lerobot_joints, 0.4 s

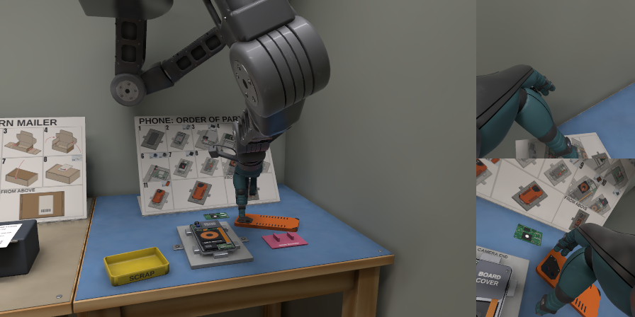R joints 24 26 -87 96 21 -36 10, 260 57 59, -1 0 -100, 30 95 -1, 89, tips 15 -5 124, 23 99 125, 6 99 125, -10 40 65. L joints -11 19 -8 139 6 -89 20, 402 220 328, 0 0 -100, -100 0 0, 96, tips 15 12 123, 21 -106 124, 4 -106 125, -13 -107 122. Torso joints 590. Base. Camera -23 -805 368, 30 93 -20, 95 -30 1
{"right_j1.pos": 24.4, "right_j2.pos": 26.3, "right_j3.pos": -87.4, "right_j4.pos": 95.8, "right_j5.pos": 21.0, "right_j6.pos": -36.2, "right_j7.pos": 9.9, "right_grip.pos": 93, "right_thumb_x.pos": 15.1, "right_thumb_y.pos": -4.9, "right_thumb_z.pos": 124.4, "right_index_x.pos": 23.2, "right_index_y.pos": 98.7, "right_index_z.pos": 125.3, "right_middle_x.pos": 5.7, "right_middle_y.pos": 99.2, "right_middle_z.pos": 125.4, "right_ring_x.pos": -10.0, "right_ring_y.pos": 40.3, "right_ring_z.pos": 64.9, "left_j1.pos": -11.4, "left_j2.pos": 19.0, "left_j3.pos": -8.2, "left_j4.pos": 139.4, "left_j5.pos": 6.2, "left_j6.pos": -88.5, "left_j7.pos": 19.6, "left_grip.pos": 100, "left_thumb_x.pos": 15.0, "left_thumb_y.pos": 12.0, "left_thumb_z.pos": 123.1, "left_index_x.pos": 21.1, "left_index_y.pos": -105.7, "left_index_z.pos": 124.2, "left_middle_x.pos": 4.0, "left_middle_y.pos": -106.2, "left_middle_z.pos": 125.3, "left_ring_x.pos": -12.6, "left_ring_y.pos": -106.9, "left_ring_z.pos": 121.5, "t1.pos": 590.2, "forward.pos": 0.0, "left.pos": 0.0, "turn_left.pos": 0.0}

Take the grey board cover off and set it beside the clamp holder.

{"right_j1.pos": 27.4, "right_j2.pos": 29.8, "right_j3.pos": -97.6, "right_j4.pos": 102.1, "right_j5.pos": 24.2, "right_j6.pos": -35.1, "right_j7.pos": 1.8, "right_grip.pos": 93, "right_thumb_x.pos": 15.2, "right_thumb_y.pos": -4.4, "right_thumb_z.pos": 124.8, "right_index_x.pos": 23.2, "right_index_y.pos": 99.0, "right_index_z.pos": 125.2, "right_middle_x.pos": 5.8, "right_middle_y.pos": 98.9, "right_middle_z.pos": 125.4, "right_ring_x.pos": -10.0, "right_ring_y.pos": 40.3, "right_ring_z.pos": 66.0, "left_j1.pos": -11.3, "left_j2.pos": 19.0, "left_j3.pos": -8.2, "left_j4.pos": 139.4, "left_j5.pos": 6.2, "left_j6.pos": -88.7, "left_j7.pos": 19.6, "left_grip.pos": 100, "left_thumb_x.pos": 15.0, "left_thumb_y.pos": 12.0, "left_thumb_z.pos": 123.1, "left_index_x.pos": 21.1, "left_index_y.pos": -105.7, "left_index_z.pos": 124.2, "left_middle_x.pos": 4.0, "left_middle_y.pos": -106.2, "left_middle_z.pos": 125.3, "left_ring_x.pos": -12.6, "left_ring_y.pos": -106.9, "left_ring_z.pos": 121.5, "t1.pos": 589.6, "forward.pos": 0.0, "left.pos": 0.0, "turn_left.pos": 0.0}
